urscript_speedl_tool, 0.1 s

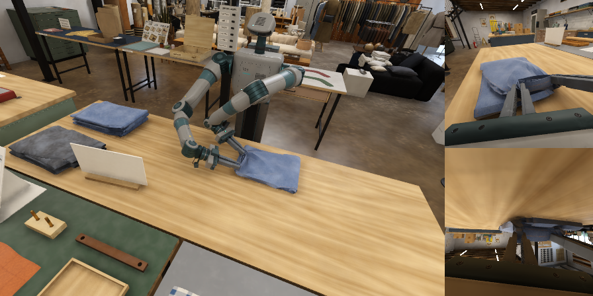R 134 743 829, 94 34 0, 5 -12 99, 10. L 176 743 946, 75 34 -57, -58 -10 -81, 11. Base. Camera 1617, 5 61 79, 100 -8 0

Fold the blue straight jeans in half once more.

speedl(in_tool([0.004, -0.031, -0.021, 0.02, -0.04, -0.08]), a=5) # right
rq_move(155) # right
speedl(in_tool([-0.001, -0.024, -0.019, 0.00, 0.07, 0.00]), a=5) # left
rq_move(154) # left
set_base([0.000, 0.000, 0.00])
